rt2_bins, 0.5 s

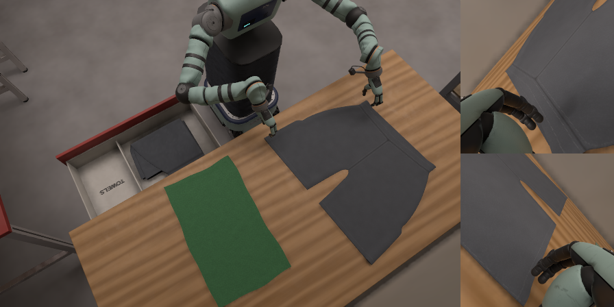R 586 -231 232, -1 1 -100, 100 0 -1, 46, tips 13 10 104, 18 69 105, 4 68 105. L 702 209 234, 0 0 -100, -100 1 0, 46, tips 12 -10 104, 18 -69 105, 4 -69 105. Base. Camera 1059 -660 1424, -35 18 -92, 52 85 -3

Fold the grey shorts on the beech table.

0 151 126 124 128 128 128 108 128 128 128 128 128 128 128 128 128 134 128 122 128 128 128 109 128 128 128 128 128 128 128 128 128 128 128 128
